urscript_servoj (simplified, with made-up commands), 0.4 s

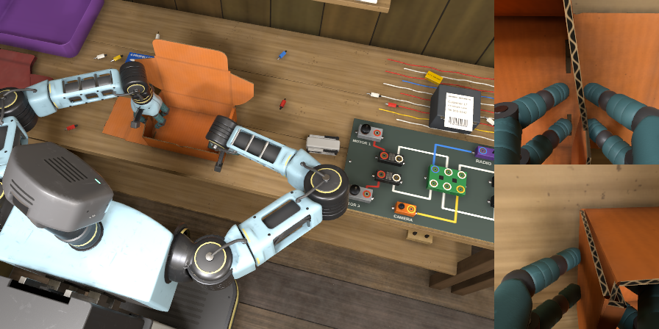R joints 90 48 -106 119 -114 66 166, 464 -131 29, 31 10 -95, -2 100 10, 6, tips 19 -3 131, 19 19 130, -19 19 130, -19 -2 130. L joints 77 33 -86 94 -103 87 150, 492 113 30, 3 0 -100, 0 100 0, 11, tips 19 13 131, 19 -14 131, -19 -12 131, -19 14 132. Torso joints 614. Base. Camera -65 -378 1181, 38 14 -91, 26 -96 -4
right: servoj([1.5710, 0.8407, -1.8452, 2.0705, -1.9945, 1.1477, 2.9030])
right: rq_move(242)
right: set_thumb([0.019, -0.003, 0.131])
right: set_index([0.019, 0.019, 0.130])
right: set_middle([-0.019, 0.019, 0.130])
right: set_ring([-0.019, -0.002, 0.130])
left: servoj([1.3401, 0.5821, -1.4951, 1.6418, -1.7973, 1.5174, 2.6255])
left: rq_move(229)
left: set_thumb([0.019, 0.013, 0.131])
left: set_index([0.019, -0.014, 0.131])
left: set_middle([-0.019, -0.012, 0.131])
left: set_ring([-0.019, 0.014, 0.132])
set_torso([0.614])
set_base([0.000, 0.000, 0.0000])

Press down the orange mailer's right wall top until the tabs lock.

right: servoj([1.5710, 0.8414, -1.8450, 2.0711, -1.9944, 1.1467, 2.9025])
right: rq_move(255)
right: set_thumb([0.019, 0.001, 0.129])
right: set_index([0.019, 0.013, 0.128])
right: set_middle([-0.019, 0.012, 0.128])
right: set_ring([-0.019, 0.004, 0.127])
left: servoj([1.3402, 0.5690, -1.4948, 1.6408, -1.7983, 1.5192, 2.6372])
left: rq_move(255)
left: set_thumb([0.019, 0.004, 0.131])
left: set_index([0.019, -0.006, 0.131])
left: set_middle([-0.019, -0.004, 0.131])
left: set_ring([-0.019, 0.015, 0.132])
set_base([0.000, 0.000, 0.0001])
